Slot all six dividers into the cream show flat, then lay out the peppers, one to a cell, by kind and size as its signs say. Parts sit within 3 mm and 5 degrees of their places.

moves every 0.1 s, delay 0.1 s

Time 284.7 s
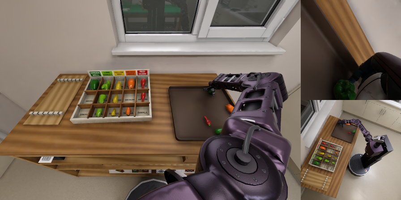C549 R603638391532595498505500600019t513516604i513559605m506537560r492534553l483533548e582559313 E466549

R497467498r500500498l500500498
R493459497500499500500m500500497r500500498l500500498
R478462493500494500500
R461473490500489500500t501512497m500500498r500500498l500501498
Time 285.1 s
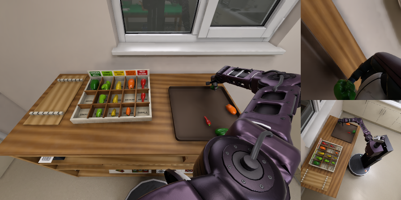C549 R602624391532595499504500600019t513517605i513560605m506537556r492534550l482533546e588555308 E466549

R446485487500485500500m500500498
R437495485500483500500
R432500484500482500500m500501498r500501499l500501499
R431501483499482500500
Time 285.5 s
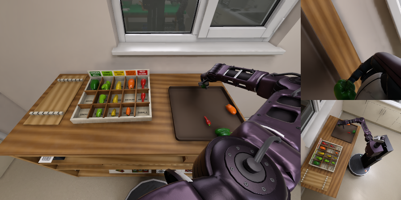C549 R580619386532594506483500599019t513517604i513560605m506537554r492534549l482534544e592553301 E466549

R431502483499482500500
R432502484500482501500
R432501484500482501500t501512498r499501499l500501499
R433501484499482500500
